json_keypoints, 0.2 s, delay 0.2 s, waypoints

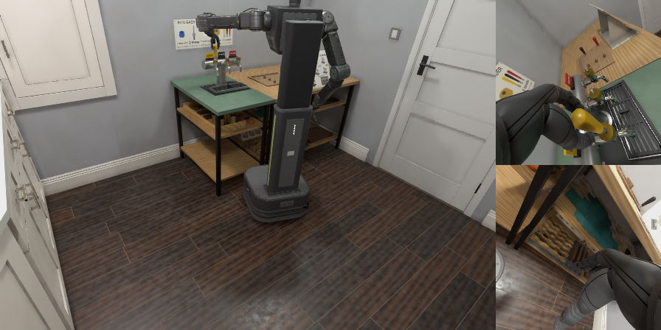R 164 -299 660, -7 -19 -98, 99 13 -10, 81, tips 13 -10 103, 18 89 104, 3 90 105, -11 90 102, -24 88 86. L 577 352 1080, -1 1 -100, -61 79 2, 38, tips 13 -14 105, 20 -64 106, 6 -64 106, -8 -34 55, -18 -33 48. Base. Camera -1615 748 1515, 80 -25 -55, -27 -96 5
{"right": {"points": [172.6, -276.6, 777.3, 114.3, -305.6, 664.7, 213.5, -292.1, 654.8], "thumb": [12.7, -10.4, 103.3], "index": [17.7, 89.0, 104.2], "middle": [3.4, 89.7, 105.3], "ring": [-10.5, 90.0, 102.2], "little": [-23.6, 87.9, 85.7]}, "left": {"points": [579.0, 350.9, 1200.1, 559.6, 375.1, 1080.6, 595.0, 329.6, 1079.6], "thumb": [12.6, -13.9, 104.6], "index": [20.0, -64.3, 105.9], "middle": [5.6, -63.8, 105.6], "ring": [-7.9, -34.0, 54.9], "little": [-17.9, -32.7, 47.8]}, "base": [0.0, 0.0, 0.000]}

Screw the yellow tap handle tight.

{"right": {"points": [171.9, -277.2, 776.9, 114.4, -305.6, 663.6, 213.8, -292.7, 654.7], "thumb": [12.5, -10.3, 103.3], "index": [17.8, 89.0, 104.3], "middle": [3.3, 89.6, 105.3], "ring": [-10.6, 89.9, 102.2], "little": [-23.7, 87.8, 85.8]}, "left": {"points": [578.2, 350.2, 1202.1, 548.4, 348.5, 1082.4, 605.1, 352.3, 1081.7], "thumb": [12.6, -14.9, 104.6], "index": [20.0, -65.0, 105.9], "middle": [5.6, -63.6, 105.5], "ring": [-7.9, -34.3, 55.3], "little": [-18.0, -32.7, 50.2]}, "base": [-0.1, -0.1, 0.000]}
